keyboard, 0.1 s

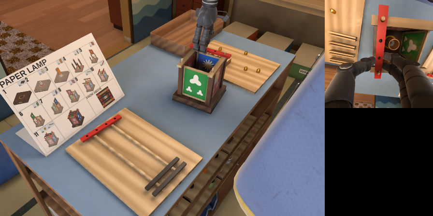R 175 590 1024, -3 100 -3, -49 -4 -87, 13, tips 0 -18 175, 15 18 177, -15 17 178. Base. Camera 797, 0 68 74, 100 0 0

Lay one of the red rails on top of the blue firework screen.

> x13 thumb 0 -14 7 index 0 11 5 middle 0 11 5
